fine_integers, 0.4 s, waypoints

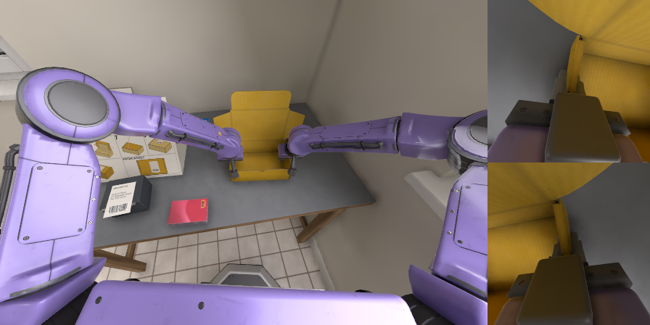R 587 -156 20, 42 4 -91, 9 -100 0, 13. L 565 73 20, 41 3 -91, 9 -100 0, 13. Base. Camera 119 3 565, 62 2 -78, 4 -100 0
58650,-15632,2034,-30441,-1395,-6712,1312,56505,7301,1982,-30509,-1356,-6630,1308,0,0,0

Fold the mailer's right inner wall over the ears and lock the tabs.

58850,-15624,2234,-30369,-1404,-6959,2812,56705,7309,2382,-30412,-1383,-7009,3837,3,1,2
